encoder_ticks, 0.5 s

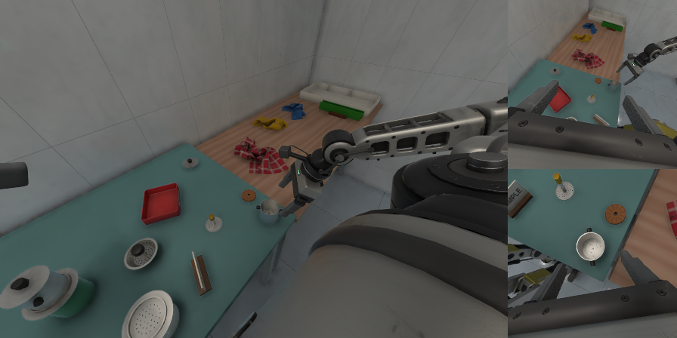R joints 66 106 -95 139 -102 42 -13, 278 -306 106, 30 31 -90, 72 -69 0, 92. L joints 66 46 -28 128 -82 77 4, 369 68 409, 28 -80 -54, -95 -31 -3, 110. Torso joints 483. Base. Camera 103 -52 510, 56 -45 -70, -63 -78 0
2801,3251,970,3632,893,2525,1897,92,2801,2566,1724,3501,1113,2929,2092,110,483,0,0,2048

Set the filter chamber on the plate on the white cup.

2750,3101,907,3562,700,2465,2065,80,2801,2566,1725,3501,1113,2929,2092,110,483,0,0,2048
